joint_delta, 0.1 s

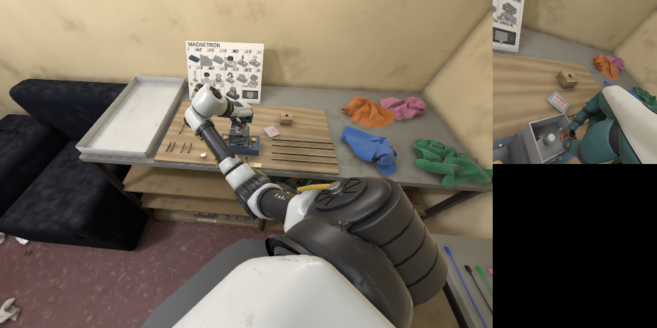R joints 32 8 81 -42 -104 76, 502 -415 173, 5 -17 -98, -6 -98 17, 1, tips 15 36 124, 16 59 125, 7 44 66, -10 42 59, -22 41 53. Torso joints 442. Base. Head -41 53. Camera 49 -52 677, 45 -39 -80, -65 -76 0

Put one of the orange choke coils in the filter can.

R470516554539538434499t500506499i501495499m500500500r500500499l500500500 B500500500 E500500
